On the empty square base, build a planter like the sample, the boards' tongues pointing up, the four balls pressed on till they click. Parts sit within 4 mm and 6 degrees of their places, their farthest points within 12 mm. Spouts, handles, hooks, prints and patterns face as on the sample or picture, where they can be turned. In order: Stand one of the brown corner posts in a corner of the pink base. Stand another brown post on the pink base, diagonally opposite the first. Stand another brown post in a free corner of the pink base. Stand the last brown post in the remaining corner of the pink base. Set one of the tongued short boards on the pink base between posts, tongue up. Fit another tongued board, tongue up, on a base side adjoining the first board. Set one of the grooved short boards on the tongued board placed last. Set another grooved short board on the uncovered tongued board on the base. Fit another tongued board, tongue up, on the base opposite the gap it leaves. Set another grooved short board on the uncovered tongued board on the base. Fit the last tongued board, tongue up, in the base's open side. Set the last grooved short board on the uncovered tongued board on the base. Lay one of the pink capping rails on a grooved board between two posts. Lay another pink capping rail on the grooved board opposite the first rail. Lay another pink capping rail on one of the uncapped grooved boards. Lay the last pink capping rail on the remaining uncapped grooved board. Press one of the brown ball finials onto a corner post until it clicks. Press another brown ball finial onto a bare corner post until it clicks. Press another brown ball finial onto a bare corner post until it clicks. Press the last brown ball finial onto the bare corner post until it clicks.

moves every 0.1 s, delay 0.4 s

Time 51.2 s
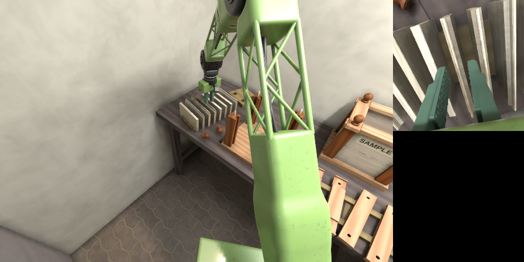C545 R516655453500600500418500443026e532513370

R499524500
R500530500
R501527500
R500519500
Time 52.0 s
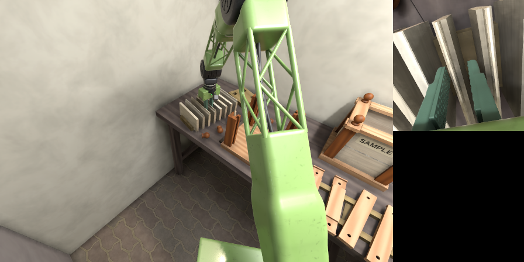C545 R516667453500600500418500443026e531519375

hold
hold
hold
hold
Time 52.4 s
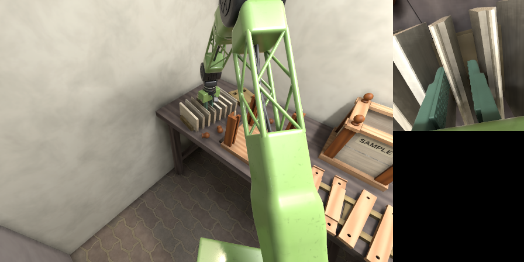C545 R516669453500600500418500443026e531520376

hold
hold
hold
R500493500
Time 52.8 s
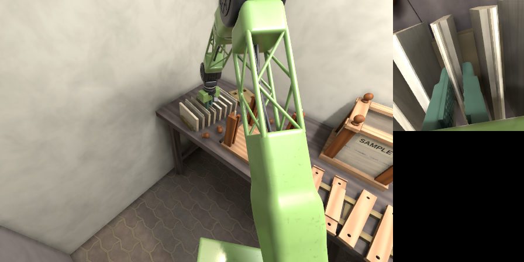C545 R516669453500600500418500443012e531520377

R500484500
R500469499
R500457499
R500451500
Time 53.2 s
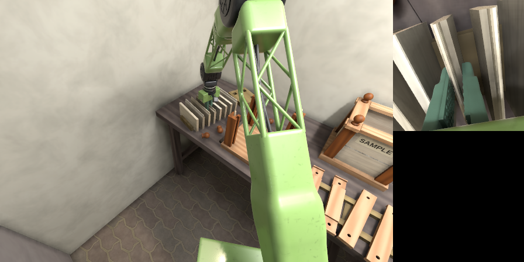C545 R516669453500600500418500443012e531520377

R500452501
R503459498500497500500
R507466495500492500500
R512472492500487500500
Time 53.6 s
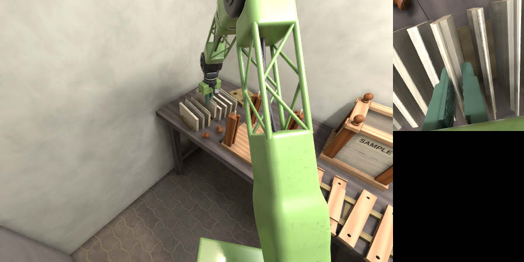C545 R516654453500600500418500443012e532514371

R516475490500483500500
R517477489500481500500
R518480488500480500500
R518481488500480500500
